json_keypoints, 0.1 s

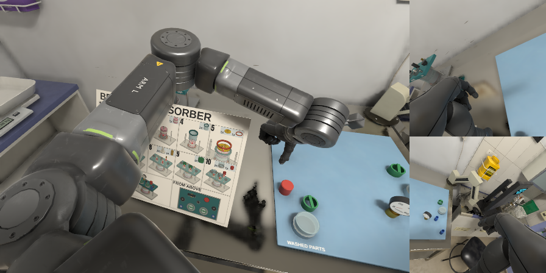R 366 -388 483, 0 0 -100, 100 0 0, 96, tips 15 -12 123, 21 106 124, 4 106 125, -13 107 122, -28 104 102. L 468 141 123, 0 1 -100, -63 -77 -1, 42, tips 15 -8 124, 15 -86 126, 6 -43 74, -10 -40 66, -21 -39 60. Base. Head 41 45. Camera 54 52 548, 53 47 -71, 66 -75 0
{"right": {"points": [365.8, -388.5, 602.6, 307.7, -388.3, 482.7, 423.7, -388.4, 482.6], "thumb": [15.0, -12.1, 123.1], "index": [21.1, 105.7, 124.2], "middle": [4.0, 106.3, 125.3], "ring": [-12.5, 106.7, 121.6], "little": [-28.1, 104.4, 102.2]}, "left": {"points": [467.5, 140.4, 242.9, 448.4, 117.4, 122.6, 487.7, 165.2, 123.2], "thumb": [15.4, -7.6, 124.4], "index": [15.0, -85.8, 125.6], "middle": [6.3, -43.2, 74.3], "ring": [-9.6, -40.4, 65.6], "little": [-21.4, -39.1, 59.6]}, "base": [0.0, 0.0, 0.000], "head": [0.720, 0.787]}

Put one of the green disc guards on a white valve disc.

{"right": {"points": [365.6, -388.3, 602.6, 307.6, -388.2, 482.6, 423.6, -388.2, 482.7], "thumb": [14.9, -12.0, 123.1]}, "left": {"points": [457.7, 89.9, 232.2, 438.8, 66.2, 112.0, 477.5, 114.5, 112.3], "thumb": [15.4, -7.4, 124.3], "index": [15.1, -85.4, 125.6], "middle": [6.3, -43.4, 73.7], "ring": [-9.7, -40.2, 65.5], "little": [-21.0, -39.2, 59.0]}, "base": [0.1, 0.0, -0.001]}
